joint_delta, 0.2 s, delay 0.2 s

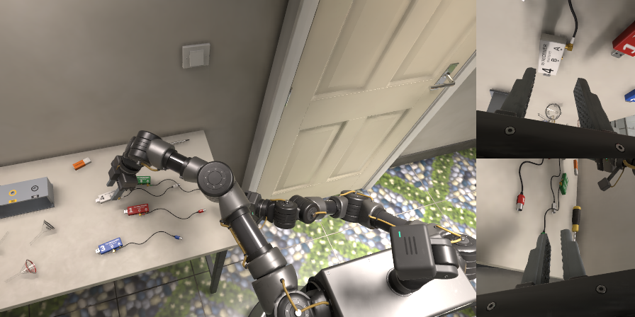R joints 52 -10 -73 99 -7 -61 145, 484 284 79, 60 74 -32, 21 24 95, 14. L joints 99 8 105 47 55 38 -62, 627 636 56, -7 53 -85, -99 -12 1, 46. Torso joints 572. Camera -25 539 1192, 49 -26 -83, -31 -95 11

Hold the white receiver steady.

R500500500499501500500500 L499528529445488537519500
